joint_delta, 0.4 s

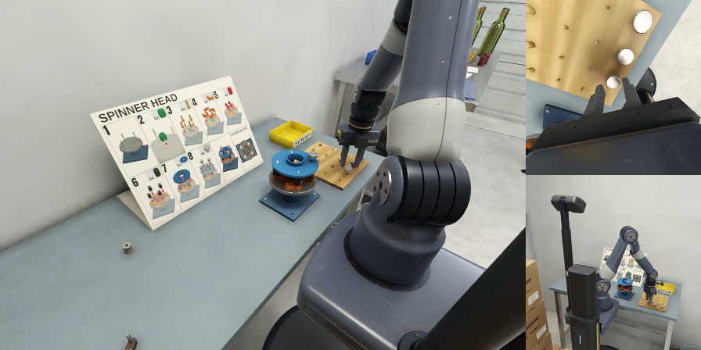R joints 54 34 109 0 37 -5, 271 -290 859, 0 0 -100, -75 -66 0, 34. Torso joints 492. Base. Camera 43 424 1314, 51 -62 -60, -76 -65 3

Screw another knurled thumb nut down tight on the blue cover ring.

R501519502500479500500 B500500500
